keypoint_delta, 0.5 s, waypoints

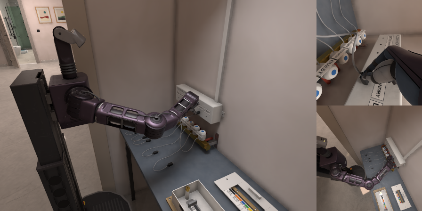R 206 511 952, 58 77 28, -43 0 90, 0, tips 14 34 105, 14 43 106, 6 38 53, -9 36 47, -18 35 43. Base. Camera 746, -1 44 90, 100 2 0

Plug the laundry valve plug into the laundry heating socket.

R500499499499501501499501501t499499498i500502498m500499506r500498505l501498505 B500500500
